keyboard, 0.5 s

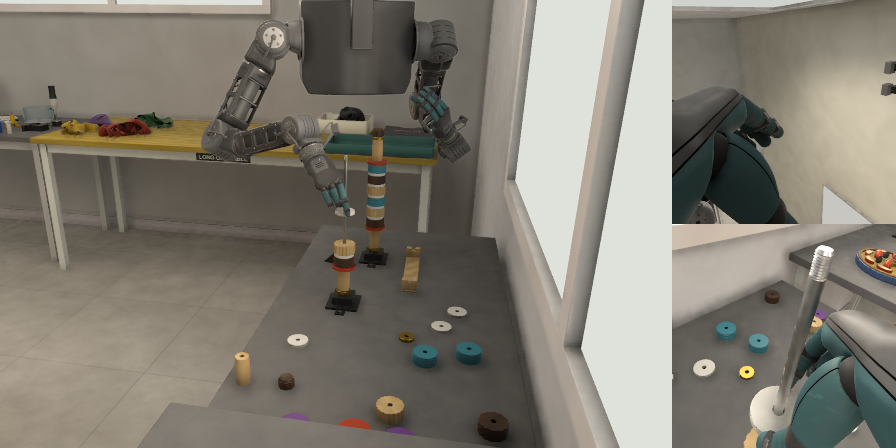R 24 433 1306, 38 92 9, 21 1 -98, 28, tips 16 17 124, 15 75 125, 6 44 67, -10 41 59. L 237 203 1613, -77 -63 9, -13 29 95, 96, tips 15 12 123, 21 -106 124, 4 -106 125, -13 -107 122. Base. Camera 695, 0 34 94, 100 -1 0

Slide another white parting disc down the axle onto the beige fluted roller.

R> f65 x15 thumb -2 0 -1
